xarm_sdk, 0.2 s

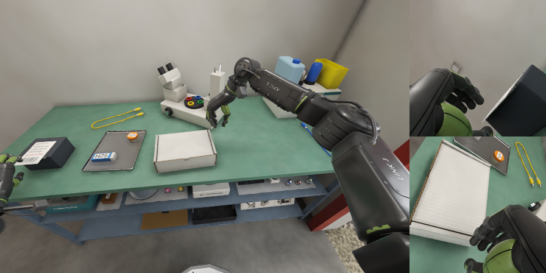R 586 -115 134, -5 -15 -99, 25 96 -16, 19, tips 15 30 124, 21 63 125, 4 64 126, -13 64 122, -28 66 109. L 479 583 85, 73 45 -51, -57 -1 -82, 34, tips 15 -24 124, 21 -72 125, 4 -73 125, -12 -73 122, -27 -74 109. Base. Camera 104 -7 515, 73 -8 -67, -10 -99 0
right.set_servo_cartesian([586.3, -115.3, 134.1, -171.0, -0.6, 165.4])
right.set_gripper_position(165)
right.move_thumb(15.0, 30.0, 123.9)
right.move_index(21.1, 63.4, 125.2)
right.move_middle(4.4, 63.9, 125.9)
right.move_ring(-12.5, 64.1, 121.9)
right.move_little(-27.7, 66.3, 109.4)
left.set_servo_cartesian([478.8, 583.2, 85.0, -122.1, 14.7, -67.1])
left.set_gripper_position(297)
left.move_thumb(15.1, -23.8, 123.9)
left.move_index(20.8, -71.6, 125.1)
left.move_middle(4.0, -73.1, 125.2)
left.move_ring(-12.2, -72.8, 121.8)
left.move_little(-27.0, -74.3, 109.1)
base.move(0.0, 0.0, 0.0)

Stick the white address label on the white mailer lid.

right.set_servo_cartesian([587.0, -115.3, 133.2, -171.0, -0.6, 165.5])
right.set_gripper_position(163)
right.move_thumb(15.1, 29.8, 123.9)
right.move_index(21.1, 63.5, 125.1)
right.move_middle(4.4, 64.4, 126.2)
right.move_ring(-12.6, 64.0, 121.9)
right.move_little(-27.6, 66.1, 109.4)
left.set_servo_cartesian([496.8, 583.2, 83.8, -121.8, 14.5, -66.9])
left.set_gripper_position(263)
left.move_thumb(15.0, -24.8, 123.7)
left.move_index(20.8, -71.2, 125.0)
left.move_middle(4.0, -71.8, 124.7)
left.move_ring(-12.2, -71.2, 121.8)
left.move_little(-28.0, -72.8, 109.1)
